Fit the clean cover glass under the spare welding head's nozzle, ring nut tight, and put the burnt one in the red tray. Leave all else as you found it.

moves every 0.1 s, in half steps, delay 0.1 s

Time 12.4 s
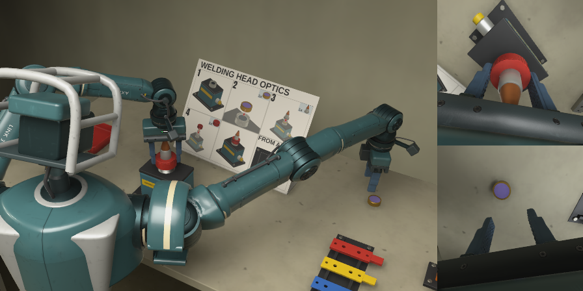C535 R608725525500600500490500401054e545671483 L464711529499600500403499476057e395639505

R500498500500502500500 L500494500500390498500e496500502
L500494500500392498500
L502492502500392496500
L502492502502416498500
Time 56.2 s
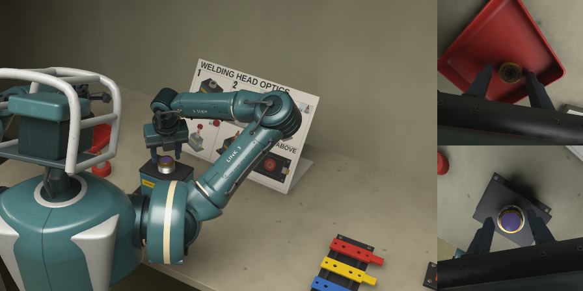C535 R464710531493597525596500527053e531639480 L393739596502600508515508402054e357671526

R548454474490526503500 L512430477496526502500
R573466461488528501500 L519434457496530504500
R590478455488528501500 L533448434496530504500
R596486449488528501500e559552434 L542462417496530502500
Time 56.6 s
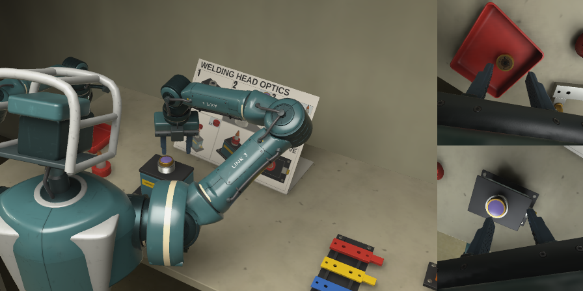C535 R477700524495598518600504508053e540642466 L396723590501600506494506400054e354660523

R600490447488530501500 L545476409494530502500
R600490449488530499500 L545484409494530502500
R600488449488528499500 L545492409494528502500
R600488447488528497500 L543498415494526500500
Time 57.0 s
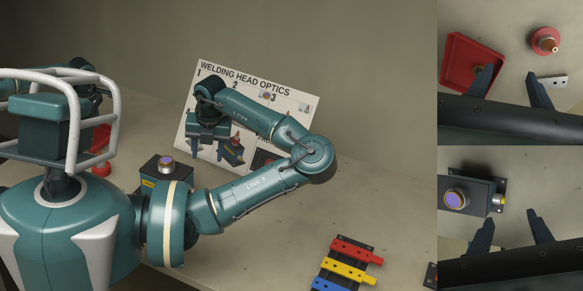C535 R495697515497599511599505488053e549653456 L405718572501600503474503404054e350654520

R600488447488528497500 L533502436496520500500
R594490453488528497500 L521502459498514500500
R567492467492520497500 L509500481
R540496481494512498500 L502500494498502500500
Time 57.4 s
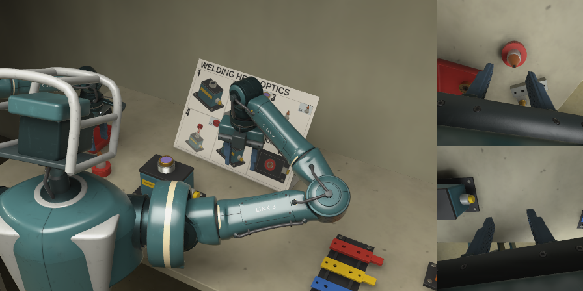C535 R518694503498600503594503467053e557673445 L412718558500600501458501409054e349651518

R525498488496508498500
R523498490496506498500
R521496490498506498500e496480474
R513498493498504498500e497486484
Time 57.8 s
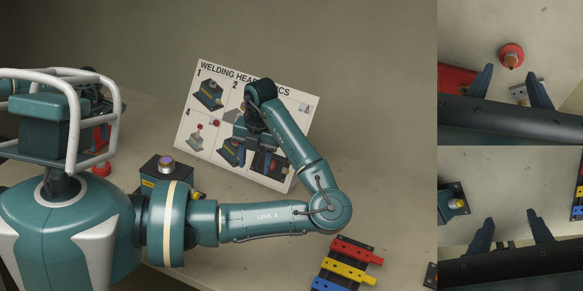C535 R523694501499600501592501462053e557674443 L412718558500600500458500409054e349651518

Re498494496
hold
hold
L500516498
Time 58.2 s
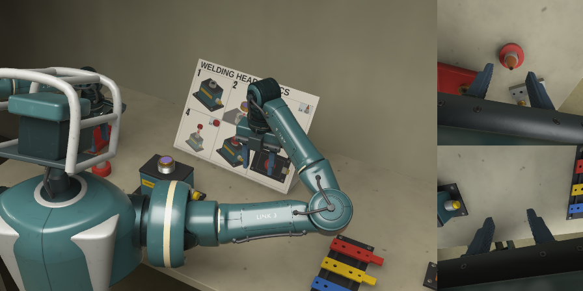C535 R525694500500600500592500460053e556672440 L412718558500600500458500409054e349651518

L500536498
R500500500 L498560498
L498574498e503524512
L496568496
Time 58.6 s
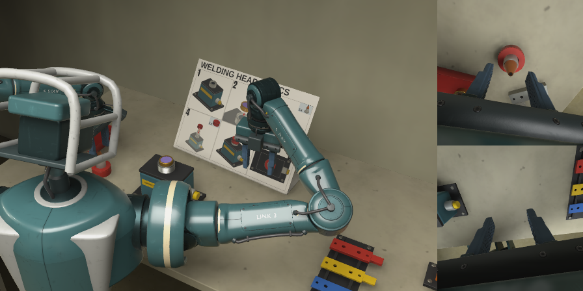C535 R525694500500600500592500460053e556672440 L412726557500600500458500409054e349654520

L498550498
L500526500
hold
hold
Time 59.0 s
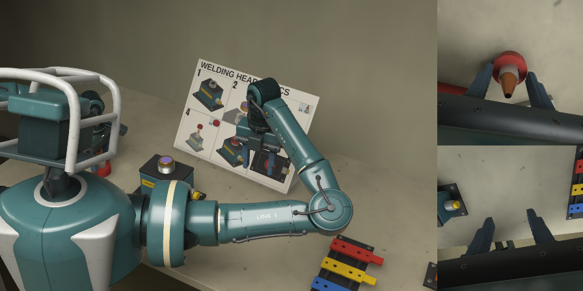C535 R525694500500600500592500460053e556672441 L412737557500600500458500409054e350658522

L500500498500500500460
L500500500500500500460
L500500500500500500460
L500500500500500500460
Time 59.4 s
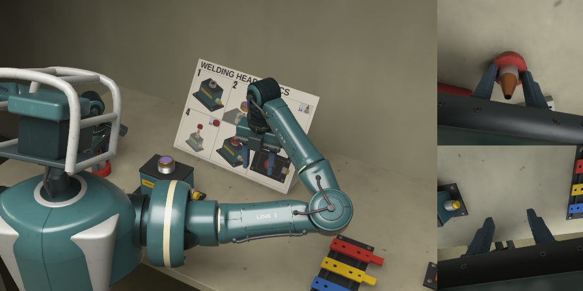C535 R525694500500600500592500460053e556672441 L412737557500600500458500409032e350658522

hold
hold
L500498500
L500490500
L500476500
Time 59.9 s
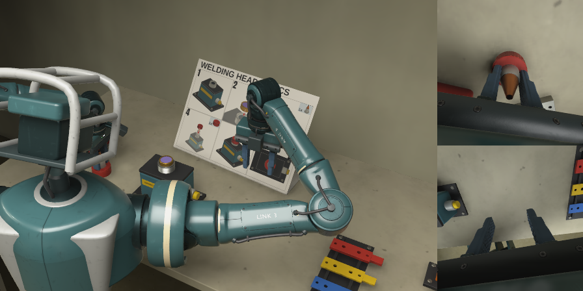C535 R525694500500600500592500460053e556672441 L412737557500600500458500409029e350658521

L500450500
L502426500500498500500
L510408497500496500500
L521404490500496500500
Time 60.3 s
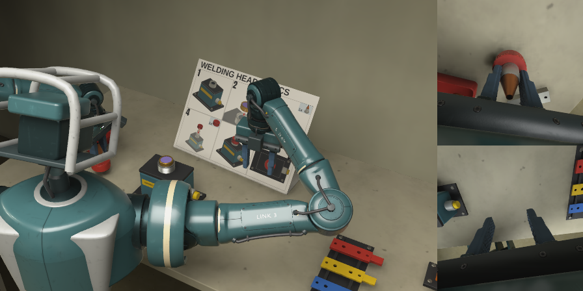C535 R525694500500600500592500460053e556672441 L412727557500600500459500409029e349654520

L540410479
L558418470500498500500
L567422465500496500500
L571424463500496500500
